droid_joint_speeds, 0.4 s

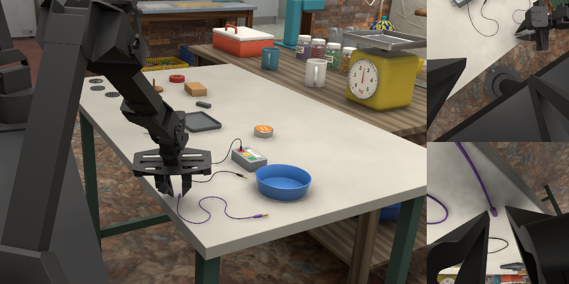R joints 55 32 97 6 22 -19, 362 -24 16, 24 42 -88, -92 38 -7, 18. L joints 48 -13 102 4 63 -176, 309 175 294, 27 -39 -88, -69 -71 10, 66. Camera 102 -871 494, 34 86 -38, 93 -36 3

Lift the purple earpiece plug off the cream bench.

[0.01, 0.00, 0.00, 0.00, 0.00, 0.01, 1.00, 0.00, 0.00, 0.00, 0.00, 0.00, 0.00, 0.00]
